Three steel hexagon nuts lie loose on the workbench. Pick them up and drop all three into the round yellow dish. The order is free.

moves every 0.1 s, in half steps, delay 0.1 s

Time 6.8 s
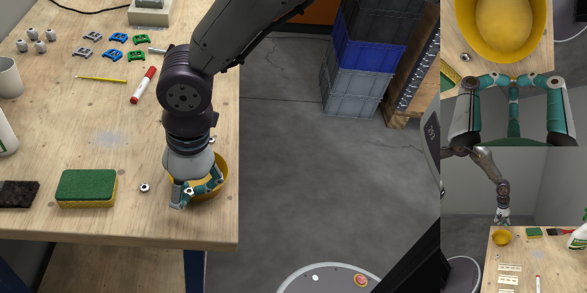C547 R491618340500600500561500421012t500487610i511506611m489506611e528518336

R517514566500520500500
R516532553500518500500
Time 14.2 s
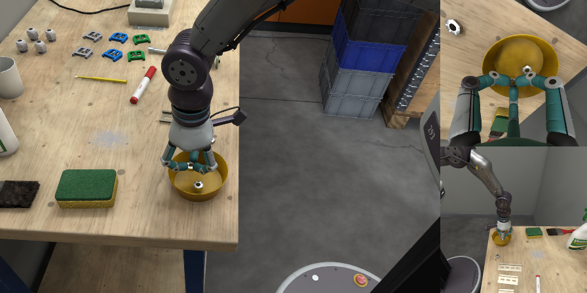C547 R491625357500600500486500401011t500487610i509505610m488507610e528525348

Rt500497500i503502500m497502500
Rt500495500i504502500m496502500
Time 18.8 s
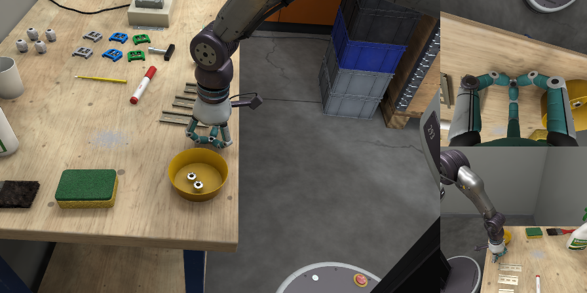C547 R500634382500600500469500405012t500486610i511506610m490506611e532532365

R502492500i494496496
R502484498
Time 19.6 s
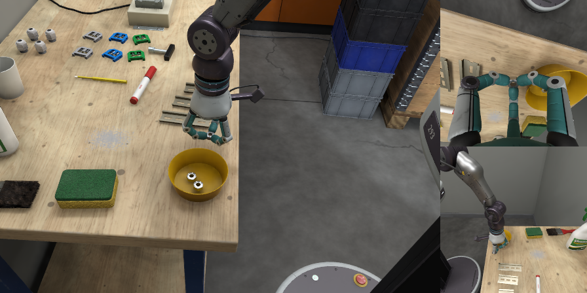C547 R499624375500600500469500405012t500487610i511506610m490506611e532522360

R490496427
R493506444
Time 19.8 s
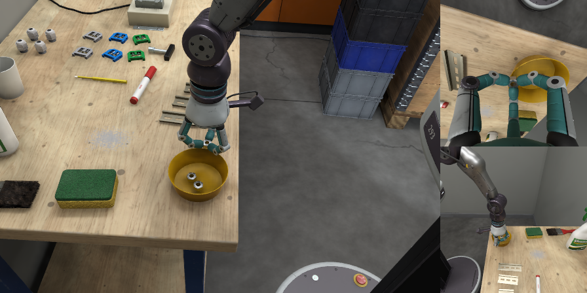C547 R497622366500600500469500405012t500487610i511506610m490506611e531520354

R498510465
R499510484
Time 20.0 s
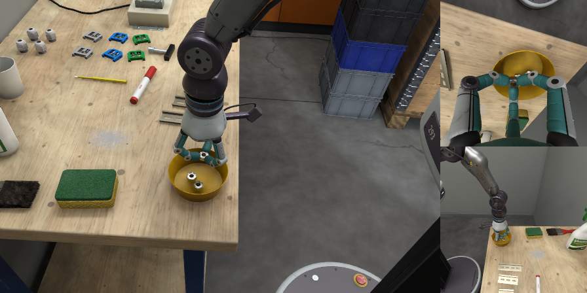C547 R496622359500600500469500405012t500487610i511506610m490506611e530520350

R501506496
R502502500
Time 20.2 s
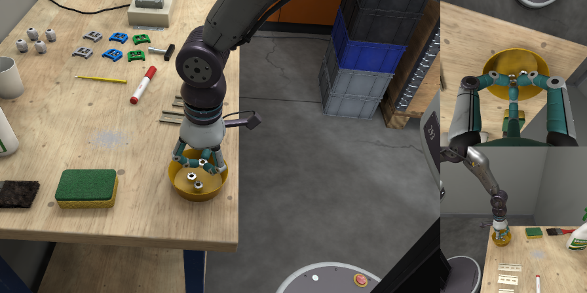C547 R496623357500600500469500405012t500487610i511506610m490506611e529521348

hold
hold
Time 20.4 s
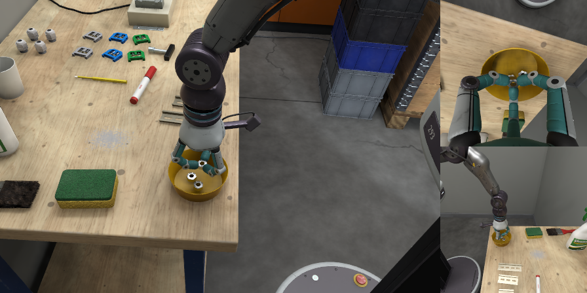C547 R496624357500600500469500405012t500487610i511506610m490506611e529521348

R502504500
R502508502t500503498i496497497m505497497
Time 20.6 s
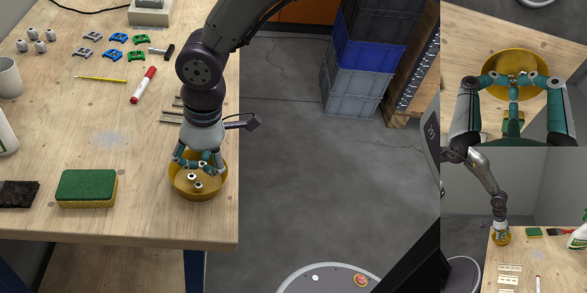C547 R496624357500600500469500405012t500487610i511506610m490506611e529521348

R502508502t500501499i498499499m502499499
R502506502t500499500i501500500m499501500
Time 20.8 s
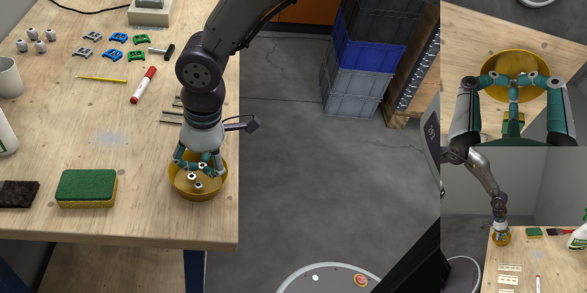C547 R496625357500600500469500405012t500486610i511506610m489506611e529522348

Rt500497500i503502500m497502500
Rt500496500i503502500m497502500
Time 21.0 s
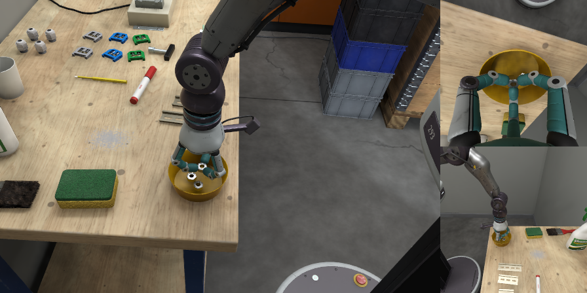C547 R496626357500600500469500405015t500485611i512507611m488507611e529523348

hold
Rt500499500m498501500
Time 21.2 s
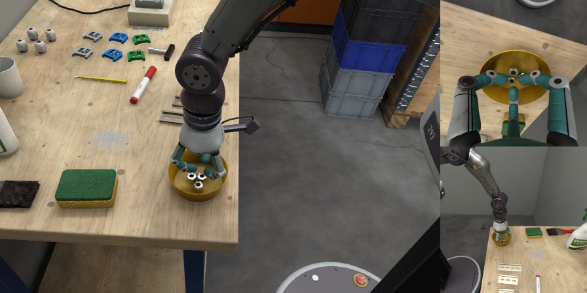C547 R496626357500600500469500405020t500482611i514508611m486508611e529522348

Ri501501500m498501500
R504492501
R504482501t500494500i505503500m495503500
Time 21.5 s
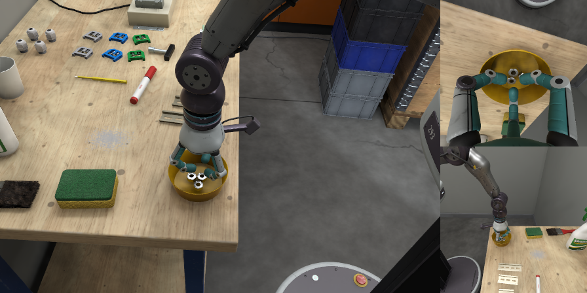C547 R496626357500600500469500405021t500482610i515508611m485508611e529522348

R504466501t500488501i511506501m489506500
R508450499
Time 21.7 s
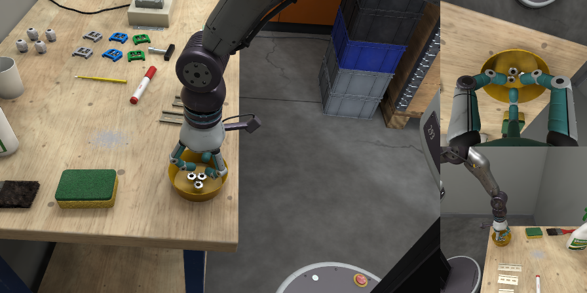C547 R496623357500600500469500405027t500479611i517510611m483510611e530519348

R517434497
R527424494
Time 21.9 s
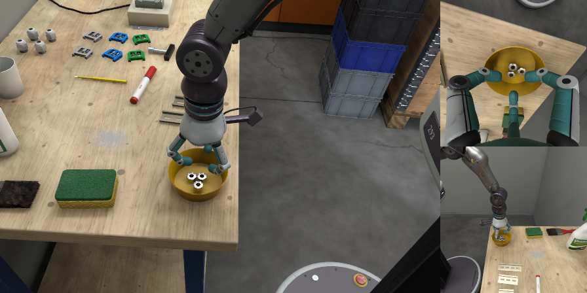C547 R496619357500600500469500405040t500473611i523513611m477513611e531517348

R540426492
R548434492
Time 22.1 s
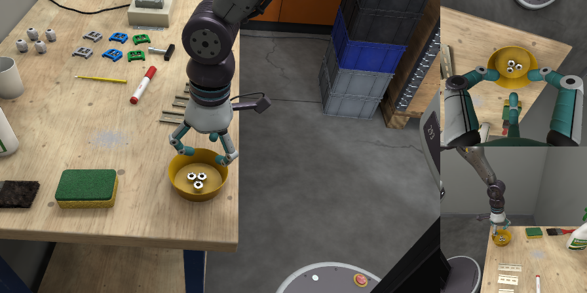C547 R499611356500600500469500405045t500471611i525515612m474515611e534509347

R546448493
R539460494
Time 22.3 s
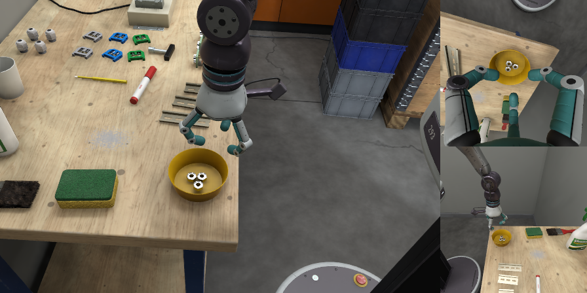C547 R504603355499600500469500405046t500470611i526515612m474515611e539502346

R527474494
R517486497
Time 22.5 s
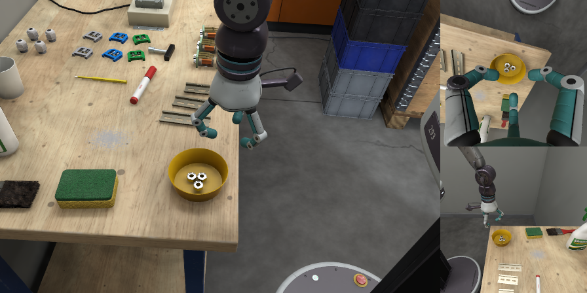C547 R508599354499600500469500405046t500470611i526515612m474515611e543497345

R508494501
R504498503
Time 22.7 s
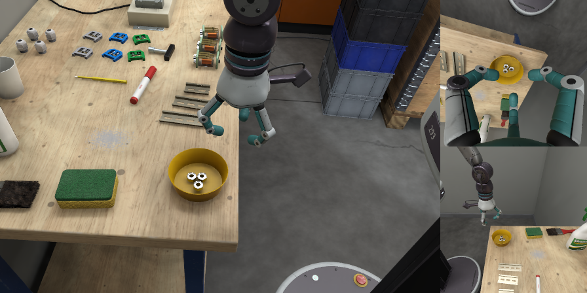C547 R510597353500600500469500405046t500470611i526515612m474515611e544495345

hold
hold
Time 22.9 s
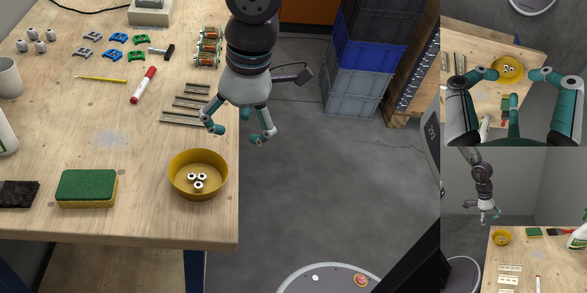C547 R510597353500600500469500405046t500470611i526515612m474515611e545495345

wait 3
R500500502
hold
R502500502
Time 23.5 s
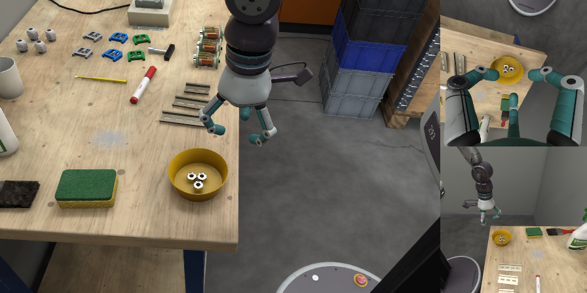C547 R510597353500600500469500405046t500470611i526515612m474515611e545495345

hold
hold
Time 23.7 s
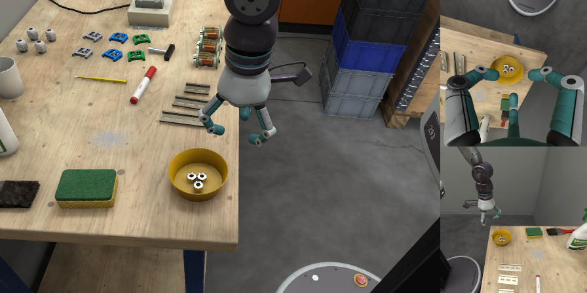C547 R510597353500600500469500405046t500470611i526515612m474515611e545495345

hold
hold
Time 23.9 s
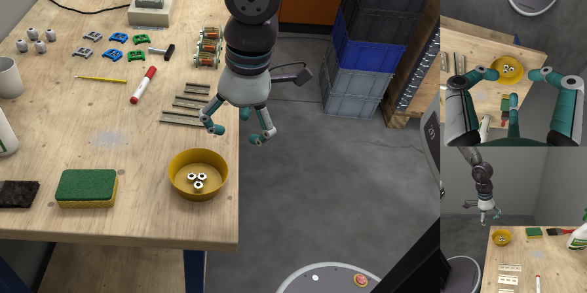C547 R510597354500600500469500405046t500470611i526515612m474515611e545495345

hold
hold
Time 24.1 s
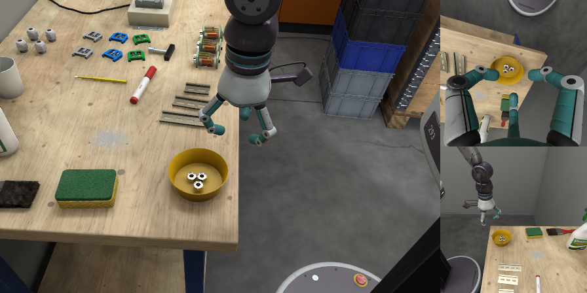C547 R510597354500600500469500405046t500470611i526515612m474515611e545495345

hold
hold
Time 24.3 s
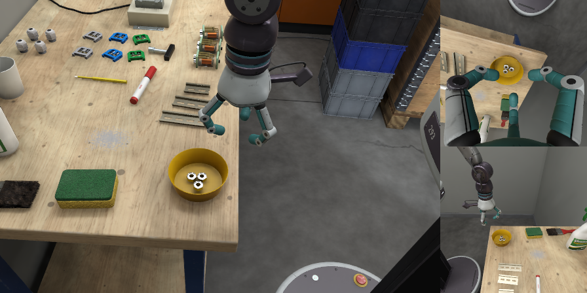C547 R510597354500600500469500405046t500470611i526515612m474515611e545495345

done
